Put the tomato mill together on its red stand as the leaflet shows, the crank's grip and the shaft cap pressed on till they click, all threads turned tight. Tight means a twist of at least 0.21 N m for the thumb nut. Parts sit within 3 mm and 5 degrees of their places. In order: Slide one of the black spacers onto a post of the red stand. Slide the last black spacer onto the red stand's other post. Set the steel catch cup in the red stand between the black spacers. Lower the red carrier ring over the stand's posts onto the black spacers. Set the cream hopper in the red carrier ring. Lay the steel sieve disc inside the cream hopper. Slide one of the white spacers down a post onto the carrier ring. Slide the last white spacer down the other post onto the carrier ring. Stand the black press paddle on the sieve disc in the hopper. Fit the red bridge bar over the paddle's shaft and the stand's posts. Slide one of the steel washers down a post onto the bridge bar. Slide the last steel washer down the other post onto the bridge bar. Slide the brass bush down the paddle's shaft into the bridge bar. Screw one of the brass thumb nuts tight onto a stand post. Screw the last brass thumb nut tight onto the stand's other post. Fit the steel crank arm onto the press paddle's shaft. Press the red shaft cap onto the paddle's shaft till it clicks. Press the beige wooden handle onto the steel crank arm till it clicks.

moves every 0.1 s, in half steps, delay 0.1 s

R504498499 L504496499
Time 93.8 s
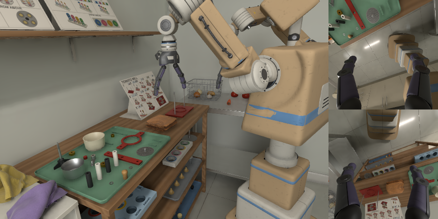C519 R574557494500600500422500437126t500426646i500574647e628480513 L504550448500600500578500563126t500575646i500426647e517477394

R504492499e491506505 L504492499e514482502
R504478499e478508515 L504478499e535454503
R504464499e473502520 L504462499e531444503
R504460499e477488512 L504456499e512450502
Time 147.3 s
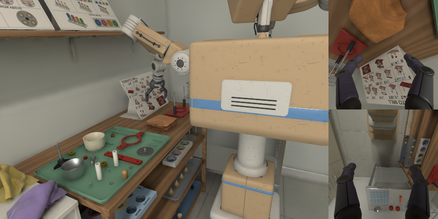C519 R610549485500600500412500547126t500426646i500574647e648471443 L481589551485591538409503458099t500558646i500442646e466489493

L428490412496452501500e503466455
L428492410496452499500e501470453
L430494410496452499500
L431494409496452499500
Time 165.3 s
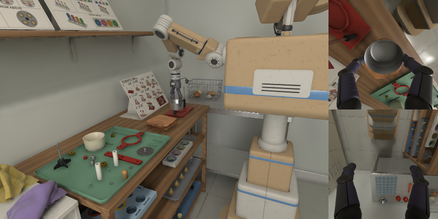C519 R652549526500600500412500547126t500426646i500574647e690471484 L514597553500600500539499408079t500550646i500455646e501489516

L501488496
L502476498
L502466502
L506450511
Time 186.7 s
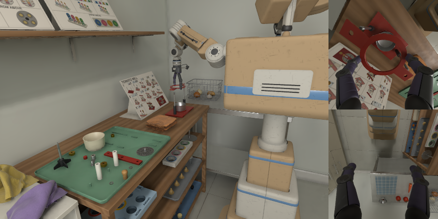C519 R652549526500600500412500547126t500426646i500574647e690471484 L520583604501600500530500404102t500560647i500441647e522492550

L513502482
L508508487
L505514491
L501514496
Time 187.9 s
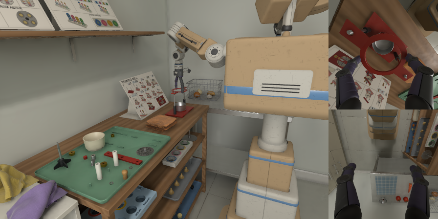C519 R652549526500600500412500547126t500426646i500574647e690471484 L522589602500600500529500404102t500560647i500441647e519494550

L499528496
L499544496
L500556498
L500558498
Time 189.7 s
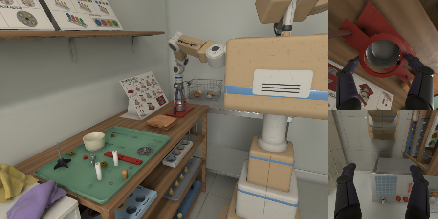C519 R652549526500600500412500547126t500426646i500574647e690471484 L522612602500600500529500404104t500562646i500442647e519507556

Li500490500
Lt500503500
Li500499500
Lt500499500
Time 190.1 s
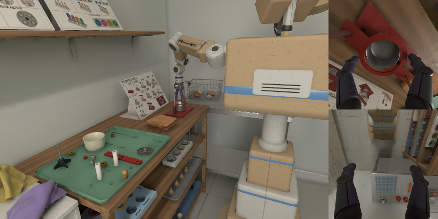C519 R652549526500600500412500547126t500426646i500574647e690471484 L522611602500600500529500404121t500569646i500432647e519507556

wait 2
L501474496t500501500i500499500
L499450494
L487426482e488458476
L470414464500500502500
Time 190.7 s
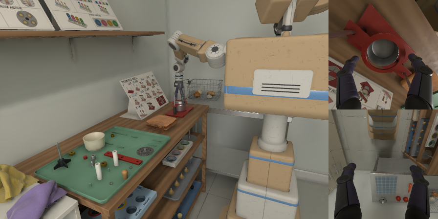C519 R652549526500600500412500547126t500426646i500574647e690471484 L522607602500600500529500404121t500569646i500432647e518505554

L449426445499500504500
L434448427497500505500
L427470418497500507500
L424482413495500507500e470478438
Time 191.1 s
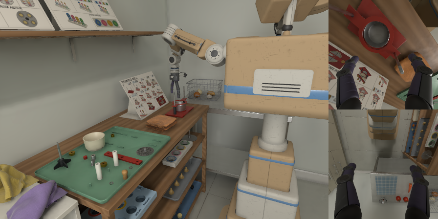C519 R652549526500600500412500547126t500426646i500574647e690471484 L513593592498600501529501404122t500569646i500431647e510497542

L422492413495500509500e481472444
L422494413495500509500
L424498414497500507500
L422502415497500507500
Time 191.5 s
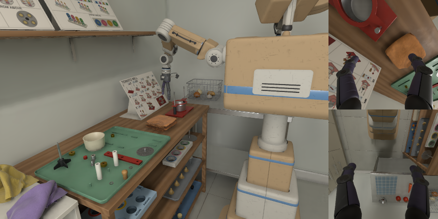C519 R652549526500600500412500547126t500426646i500574647e690471484 L496591575493600499528501404122t500569646i500431647e504491528

L422502415497500509500
L424504416497500509500
L424504414497500507500
L424504416497500507500
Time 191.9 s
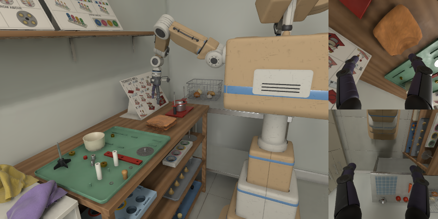C519 R652549526500600500412500547126t500426646i500574647e690471484 L479592557489599497528500404122t500569646i500431647e502488517

L424504416497500509500
L424506416497500509500
L425506418497500509500
L424506414497498507500
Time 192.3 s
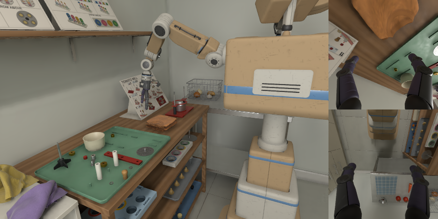C519 R652549526500600500412500547126t500426646i500574647e690471484 L463594540484599495528500404122t500569646i500431647e500487509

L424506416497500507500
L425506418499500508500
L424506416499500508500
L426504416499500506500
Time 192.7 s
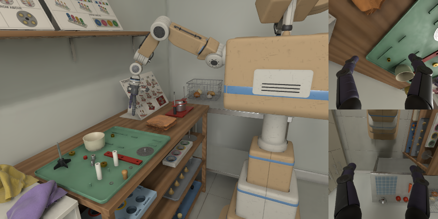C519 R652549526500600500412500547126t500426646i500574647e691471484 L446596523479598494528500404122t500569646i500431647e498490504

L427506418499500504500
L432508423499500504500
L446510439499500504500
L466510463
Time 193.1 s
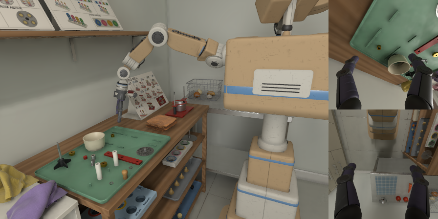C519 R652549526500600500412500547126t500426646i500574647e691471484 L430598506477597493528500404122t500569646i500431647e494498499

L485504480
hold
hold
hold
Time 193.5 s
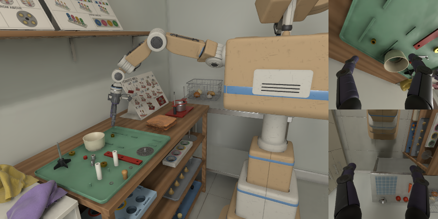C519 R652549526500600500412500547126t500426646i500574647e691471484 L425600501476597493528500404122t500569646i500431647e493502498

hold
hold
L502498500
L502500500
hold
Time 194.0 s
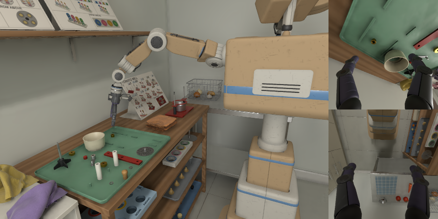C519 R652549526500600500412500547126t500426646i500574647e690471484 L425600502475597493528500404122t500569646i500431647e493502498

hold
hold
B497501500
B486504500
B472509500
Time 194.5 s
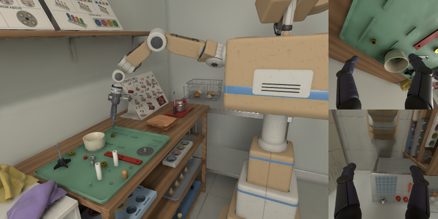C519 R652549526500600500412500547126t500426646i500574647e690471484 L425600502475597492528500404122t500569646i500431647e492502498

B461513500
B455515500
B455514500
B461512501
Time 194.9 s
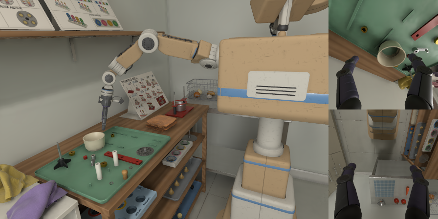C519 R639549514500600500412500547126t500426646i500574647e679471473 L413601490476597493528500404122t500569646i500431647e481503487

B472509501
hold
hold
hold
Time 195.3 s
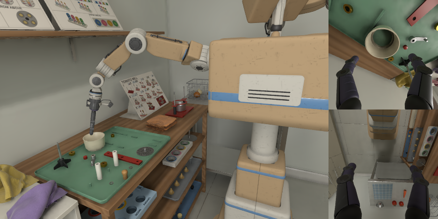C519 R631549505500600500412500547126t500426646i500574647e671471464 L404601481476597493528500404122t500569646i500431647e473502478

hold
hold
hold
hold
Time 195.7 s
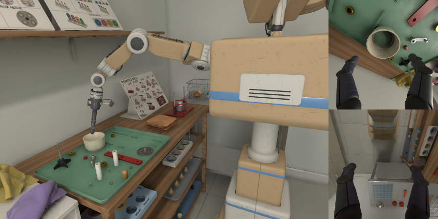C519 R632549506500600500412500547126t500426646i500574647e670471464 L405600482475597492529500404122t500569646i500431647e473502478

hold
hold
hold
hold
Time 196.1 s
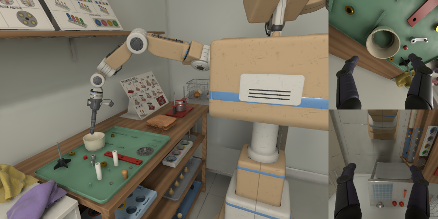C519 R632549506500600500412500547126t500426646i500574647e670471464 L405600482475597493529500404122t500569646i500431647e473502478

hold
L502498498
L499502496
L499508496
L500510498
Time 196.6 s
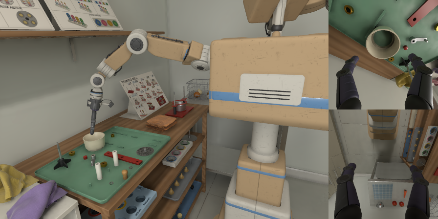C519 R632549506500600500412500547126t500426646i500574647e670471464 L405601482475597493528500404122t500569646i500431647e473503478

L501510496
L501510496
L502512498
L502508498
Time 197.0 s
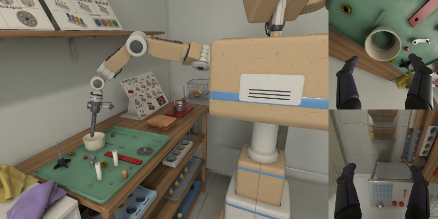C519 R632549506500600500412500547126t500426646i500574647e670471464 L405604481475597493528500404122t500569646i500431647e472505478

hold
L504498497
hold
hold
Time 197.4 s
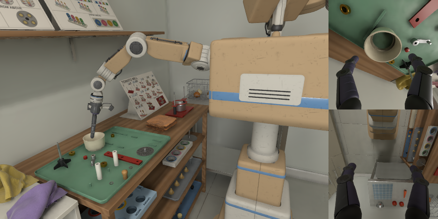C519 R631549506500600500412500547126t500426646i500574647e670471464 L405605481475597493528500404122t500569646i500431647e472506478

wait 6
L502512498
L502528498
L500538500500498502500
L500542498e491546497
